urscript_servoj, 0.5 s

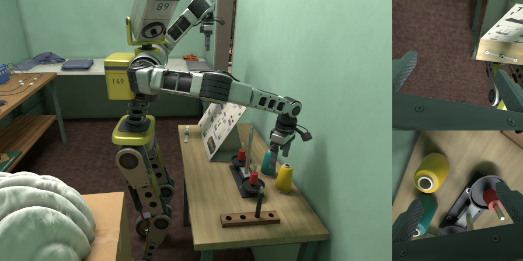R joints 97 38 -118 65 -74 71 63, 553 -302 156, -1 0 -100, -65 -76 0, 103. L joints 137 -12 99 98 -136 -86 -81, 313 463 436, 0 0 -100, 0 -100 0, 110. Torso joints 460. Base. Camera 218 -1150 689, 2 90 -44, 100 -2 2
servoj([1.6928, 0.6641, -2.0663, 1.1368, -1.2881, 1.2422, 1.1052]) # right
rq_move(16) # right
servoj([2.3941, -0.2072, 1.7328, 1.7109, -2.3707, -1.5082, -1.4084]) # left
rq_move(0) # left
set_torso([0.460])
set_base([0.000, 0.000, 0.0000])

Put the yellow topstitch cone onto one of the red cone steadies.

servoj([1.6038, 0.5298, -2.0397, 0.8932, -1.2496, 1.2405, 1.1018]) # right
servoj([2.3939, -0.2063, 1.7331, 1.7095, -2.3711, -1.5091, -1.4080]) # left
set_base([0.000, 0.000, 0.0001])
